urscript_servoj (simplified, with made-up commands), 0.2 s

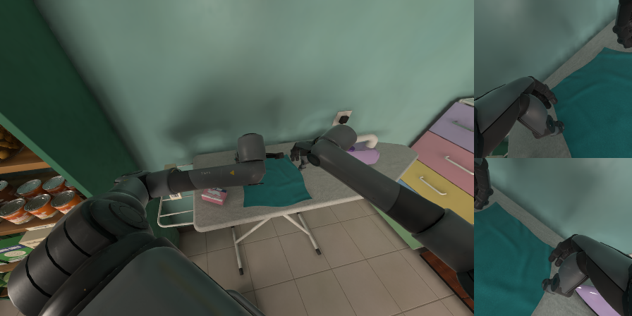R joints 68 28 -65 85 55 -58 30, 643 86 944, 0 0 -100, 75 66 0, 38, tips 17 20 124, 26 74 125, 6 74 124, -15 75 121. L joints 21 53 -35 131 20 -108 90, 503 247 940, -1 0 -100, -76 -65 0, 38, tips 17 -19 124, 26 -74 125, 6 -74 125, -15 -75 121. Torso joints 649. Camera 119 45 1408, 61 40 -69, 55 -84 0
right: servoj([1.1847, 0.4943, -1.1354, 1.4908, 0.9588, -1.0151, 0.5294])
right: rq_move(155)
right: set_thumb([0.017, 0.020, 0.124])
right: set_index([0.026, 0.074, 0.125])
right: set_middle([0.006, 0.074, 0.124])
right: set_ring([-0.015, 0.075, 0.121])
left: servoj([0.3684, 0.9288, -0.6050, 2.2820, 0.3495, -1.8821, 1.5723])
left: rq_move(154)
left: set_thumb([0.017, -0.019, 0.124])
left: set_index([0.026, -0.074, 0.125])
left: set_middle([0.006, -0.074, 0.125])
left: set_ring([-0.015, -0.075, 0.121])
set_torso([0.649])

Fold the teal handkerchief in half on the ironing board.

right: servoj([1.1591, 0.4836, -1.1506, 1.4681, 0.9360, -0.9835, 0.5226])
right: set_index([0.026, 0.073, 0.125])
right: set_ring([-0.016, 0.074, 0.121])
left: servoj([0.3435, 0.9261, -0.6310, 2.2645, 0.3165, -1.8432, 1.5820])
left: rq_move(155)
